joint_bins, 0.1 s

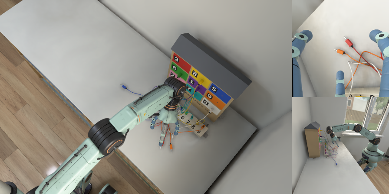R joints 14 49 47 -18 103 -34, 492 -211 102, -54 -21 -81, 76 28 -58, 113, tips 0 -63 152, 57 32 150, -56 32 150. Torso joints 166. Base. Camera 191 -310 1284, 32 21 -92, 58 -81 1

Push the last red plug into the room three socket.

128 128 128 128 128 128 157 128 132 128 125 126 128 131 127 128 128 128 128 128
